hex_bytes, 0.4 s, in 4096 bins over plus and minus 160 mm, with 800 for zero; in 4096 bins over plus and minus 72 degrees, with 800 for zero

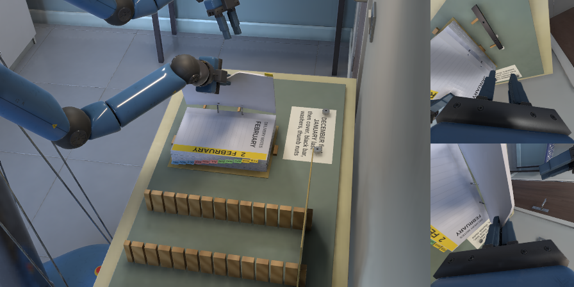R -28 972 1317, 42 64 64, 15 -75 65, 8. L -3 970 1556, 29 88 -37, 78 0 62, 30. Base. Camera 1214, -4 68 73, 100 6 0

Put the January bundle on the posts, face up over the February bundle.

7D16087618378017EFFFF800800800800800800AD9800800800
